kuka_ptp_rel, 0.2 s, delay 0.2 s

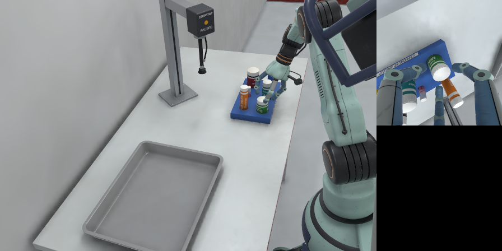R joints 75 32 95 36 64 -126, 205 -460 97, 35 21 -91, 80 45 41, 59, tips 0 -37 147, 32 19 147, -33 19 147. Torso joints 235. Camera 176 775 950, 22 -75 -63, -97 -21 -8

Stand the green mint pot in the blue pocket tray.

PTP_REL {A1 1.04, A2 -4.25, A3 1.27, A4 -0.90, A5 2.96, A6 1.02}
GRIP(121.8)
SET_thumb({thumb_x 0.0, thumb_y -24.2, thumb_z 0.1})
SET_index({index_x 20.5, index_y 11.7, index_z 0.2})
SET_middle({middle_x -20.9, middle_y 12.3, middle_z 0.2})
